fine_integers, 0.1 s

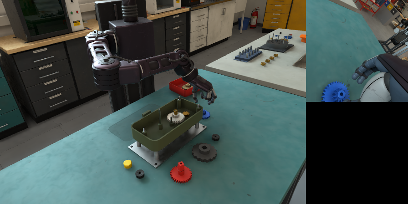R 395 163 70, 0 0 -100, 55 83 0, 37, tips 13 15 104, 20 64 106, 5 64 105, -8 34 55, -18 33 50. Camera 1030 -274 518, -81 29 -51, 37 93 -6
39540,16280,6997,-9041,-30041,24,3686,1304,1471,10404,1955,6407,10552,548,6426,10527,-794,3372,5533,-1797,3298,5009

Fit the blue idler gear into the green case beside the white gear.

39565,16361,6195,-9040,-30065,-24,3688,1313,1467,10405,1952,6412,10550,542,6387,10549,-796,3364,5532,-1784,3299,5016
